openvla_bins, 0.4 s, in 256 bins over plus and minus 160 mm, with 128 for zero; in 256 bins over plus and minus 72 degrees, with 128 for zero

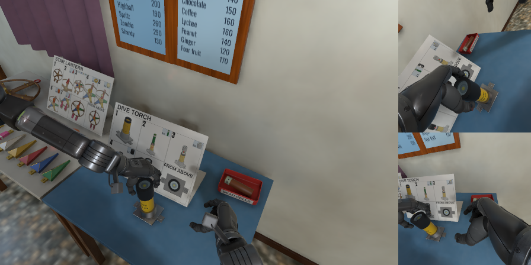R 6 229 623, -64 22 74, 55 -53 64, 36, tips 15 11 124, 15 82 126, 7 43 74, -10 40 66, -21 40 59. L -184 185 752, -8 74 67, -86 29 -42, 60, tips 15 -9 125, 24 -84 125, 6 -84 126, -10 -40 66, -22 -39 60. Base. Camera 819, 7 -74 -67

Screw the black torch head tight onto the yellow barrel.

128 128 128 128 128 128 96 128 128 128 128 128 128 128 128 128 128 128 128 128 128 128 128 128 128 133 67 72 159 128 128 128 128 128 128 128 128 128 128 128 128 128 128 128 128 128 128
